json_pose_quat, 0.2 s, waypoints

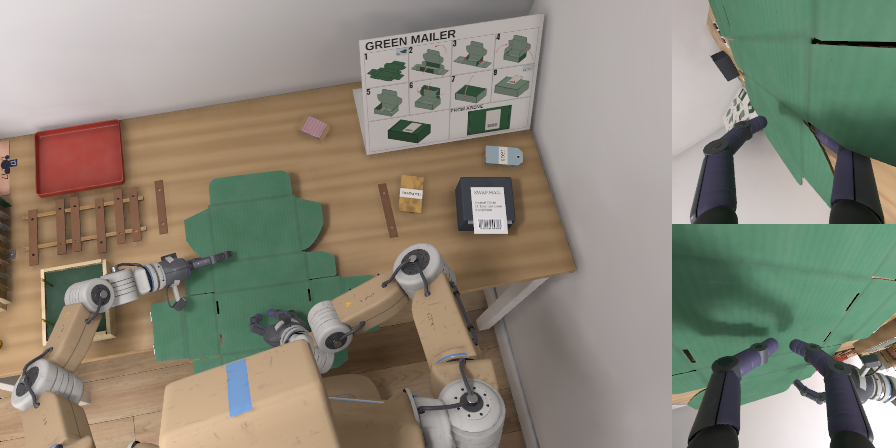R 331 18 40, 55 37 -75, -20 93 32, 12, tips 0 -15 146, 0 14 146. L 483 97 53, 28 -84 -46, 27 53 -81, 40, tips 0 28 146, 0 -28 146. Base. Camera 9 -77 1438, 34 -7 -94, -18 -98 0
{"right": {"position": [0.331, 0.018, 0.040], "rotation": [0.303, -0.046, 0.934, 0.184], "gripper": 0.012, "thumb": [0.000, -0.015, 0.146], "index": [0.000, 0.014, 0.146]}, "left": {"position": [0.483, 0.097, 0.053], "rotation": [0.191, 0.047, 0.853, -0.484], "gripper": 0.040, "thumb": [0.000, 0.028, 0.146], "index": [0.000, -0.028, 0.146]}, "base": [0.000, 0.000, 0.000]}

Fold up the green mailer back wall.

{"right": {"position": [0.334, 0.028, 0.043], "rotation": [0.316, 0.027, 0.924, 0.214], "gripper": 0.013}, "left": {"rotation": [0.192, 0.048, 0.852, -0.484], "gripper": 0.039}}
